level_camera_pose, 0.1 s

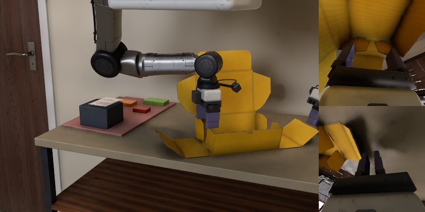R 524 398 1200, -37 93 -8, 90 38 22, 15. L 149 360 1114, 0 100 0, 20 0 -98, 83. Base. Camera 451, 0 27 96, 100 0 0
R631600550463593492590538522015 L537590528500600500520500402083 B500500500

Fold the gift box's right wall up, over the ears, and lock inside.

R628605549464593492590537522015 L536595529500600500520500402086
